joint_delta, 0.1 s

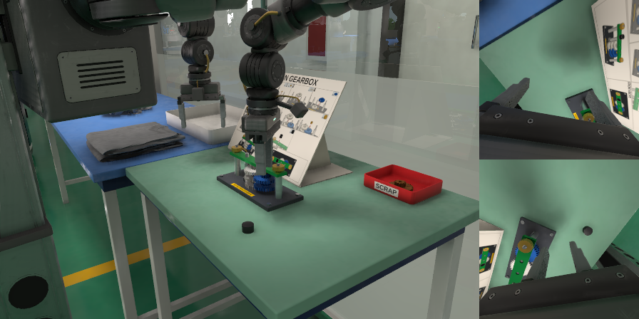R joints 94 22 -115 130 -69 -12 73, 373 -165 920, 0 0 -100, -84 -54 0, 41. L joints 105 24 -126 120 -58 -2 -133, 440 195 941, 0 0 -100, 73 -69 0, 110. Torso joints 792. Base. Camera -143 -775 1220, 56 76 -33, 80 -60 -5

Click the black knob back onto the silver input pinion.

R482505487542495461238500 L504581505523473493534500 T499 B500500500
